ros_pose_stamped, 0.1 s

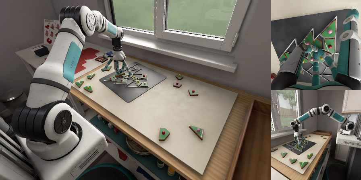R 602 294 86, -22 -9 -97, 90 36 -24, 10, tips 0 -13 147, 106 -34 135, 8 11 146, -8 10 147, -103 -34 138. Base. Camera 47 -381 613, 56 53 -63, 64 -76 -7
pose: {position: {x: 0.6018, y: 0.2938, z: 0.0856}, orientation: {x: -0.558, y: -0.820, z: 0.102, w: 0.067}}
gripper: {position: 0.0100}
thumb: {thumb_x: 0.0000, thumb_y: -0.0128, thumb_z: 0.1467}
index: {index_x: 0.1063, index_y: -0.0345, index_z: 0.1352}
middle: {middle_x: 0.0076, middle_y: 0.0108, middle_z: 0.1462}
ring: {ring_x: -0.0077, ring_y: 0.0105, ring_z: 0.1466}
little: {little_x: -0.1026, little_y: -0.0338, little_z: 0.1377}
base: {forward: 0.0000, left: 0.0000, turn_left: 0.000}

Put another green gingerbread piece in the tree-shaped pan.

pose: {position: {x: 0.6018, y: 0.2945, z: 0.0835}, orientation: {x: -0.559, y: -0.820, z: 0.102, w: 0.067}}
gripper: {position: 0.0000}
thumb: {thumb_x: 0.0000, thumb_y: -0.0091, thumb_z: 0.1444}
index: {index_x: 0.1082, index_y: -0.0354, index_z: 0.1338}
middle: {middle_x: 0.0065, middle_y: 0.0096, middle_z: 0.1448}
ring: {ring_x: -0.0064, ring_y: 0.0085, ring_z: 0.1448}
base: {forward: 0.0000, left: 0.0001, turn_left: 0.000}
